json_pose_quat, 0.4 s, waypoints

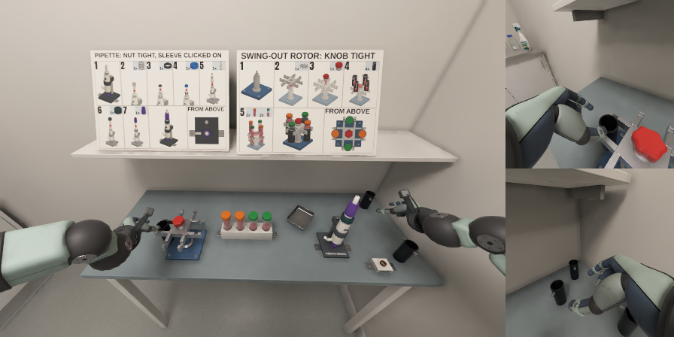R 425 -541 177, 71 17 -69, 23 -97 -1, 36, tips 13 6 105, 13 73 105, 5 37 63, -8 34 56. L 539 228 152, 53 -39 -75, -60 -80 0, 23, tips 12 -15 104, 12 -65 105, 5 -37 53, -8 -35 48. Base. Head -12 35. Camera 139 -21 611, 80 -17 -58, -21 -98 0
{"right": {"position": [0.425, -0.541, 0.177], "rotation": [0.050, -0.913, -0.102, -0.392], "gripper": 0.036, "thumb": [0.013, 0.006, 0.105], "index": [0.013, 0.073, 0.105], "middle": [0.005, 0.037, 0.063], "ring": [-0.008, 0.034, 0.056]}, "left": {"position": [0.539, 0.228, 0.152], "rotation": [0.110, 0.888, -0.298, 0.333], "gripper": 0.023, "thumb": [0.012, -0.015, 0.104], "index": [0.012, -0.065, 0.105], "middle": [0.005, -0.037, 0.053], "ring": [-0.008, -0.035, 0.048]}, "base": [0.000, 0.000, 0.000], "head": [-0.209, 0.612]}

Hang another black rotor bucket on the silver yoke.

{"right": {"position": [0.480, -0.591, 0.147], "rotation": [-0.008, -0.918, 0.024, -0.395], "gripper": 0.026, "thumb": [0.013, 0.009, 0.105], "index": [0.013, 0.069, 0.105], "middle": [0.005, 0.036, 0.063], "ring": [-0.008, 0.033, 0.056]}, "left": {"position": [0.522, 0.251, 0.176], "rotation": [0.132, 0.867, -0.353, 0.326], "gripper": 0.026, "thumb": [0.012, -0.013, 0.104], "index": [0.012, -0.066, 0.105], "middle": [0.005, -0.036, 0.062], "ring": [-0.008, -0.034, 0.055]}, "head": [-0.211, 0.614]}
